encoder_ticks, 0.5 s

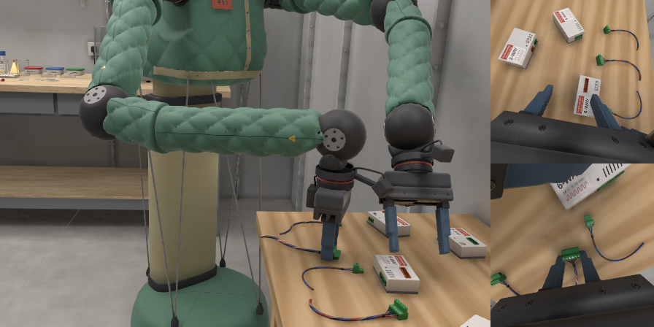R joints 45 33 -46 79 51 -94 -3, 880 -302 15, 0 0 -100, 54 -84 0, 30. L joints 85 -4 -121 50 90 -31 -155, 1014 -237 58, 44 -34 -83, -62 -79 0, 71. Torso joints 795. Camera 1409 -917 390, -76 60 -27, 61 79 4
2560,2428,1519,2947,2627,973,2011,30,3011,1999,671,2617,3076,1700,288,71,795

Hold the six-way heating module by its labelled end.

2573,2434,1528,2968,2636,945,2019,0,3011,1999,671,2616,3076,1700,288,71,795
